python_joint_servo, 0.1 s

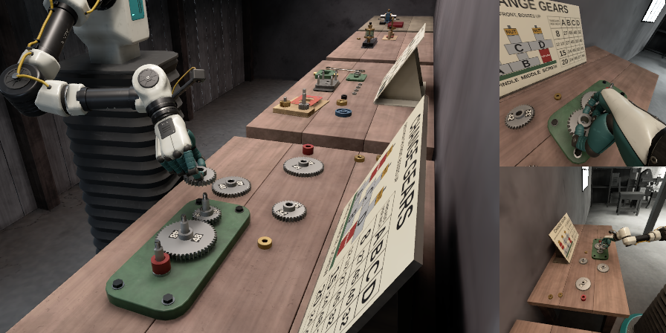R joints -12 52 108 11 -68 105, 434 -512 973, 42 13 -90, 28 -96 0, 12, tips 19 28 107, 17 65 109, 6 45 63, -10 43 56, -22 42 51. Torso joints 438. Base. Camera 709 -1219 1354, -21 87 -44, 97 22 -3
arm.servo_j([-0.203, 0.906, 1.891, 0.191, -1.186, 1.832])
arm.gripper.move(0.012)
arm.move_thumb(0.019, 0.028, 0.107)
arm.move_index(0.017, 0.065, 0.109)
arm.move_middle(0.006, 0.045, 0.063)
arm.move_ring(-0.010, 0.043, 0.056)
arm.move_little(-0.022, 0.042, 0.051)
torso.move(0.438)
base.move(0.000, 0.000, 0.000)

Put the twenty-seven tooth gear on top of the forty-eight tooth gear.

arm.servo_j([-0.120, 0.914, 1.790, 0.185, -1.269, 1.905])
arm.gripper.move(0.000)
arm.move_thumb(0.021, 0.050, 0.095)
arm.move_index(0.022, 0.044, 0.094)
arm.move_middle(0.007, 0.045, 0.063)
arm.move_little(-0.021, 0.042, 0.051)
